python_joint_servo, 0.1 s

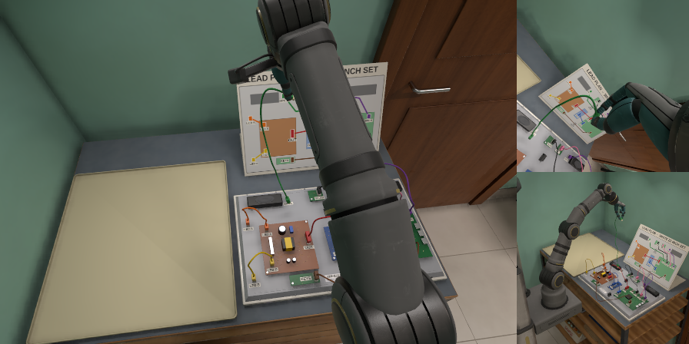R joints -17 28 -9 41 -12 77 6, 582 67 1254, 0 -20 -98, 100 -1 0, 2, tips 13 29 104, 13 50 105, 5 38 52. Torso joints 556. Base. Camera 161 167 1601, 58 -7 -81, -12 -99 0
arm.servo_j([-0.301, 0.482, -0.164, 0.711, -0.205, 1.339, 0.107])
arm.gripper.move(0.002)
arm.move_thumb(0.013, 0.029, 0.104)
arm.move_index(0.013, 0.050, 0.105)
arm.move_middle(0.005, 0.038, 0.052)
torso.move(0.556)
base.move(0.000, 0.000, 0.000)

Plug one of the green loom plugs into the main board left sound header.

arm.servo_j([-0.316, 0.532, -0.162, 0.639, -0.211, 1.366, 0.125])
arm.gripper.move(0.000)
arm.move_thumb(0.014, 0.041, 0.100)
arm.move_index(0.015, 0.040, 0.101)
arm.move_middle(0.005, 0.037, 0.053)
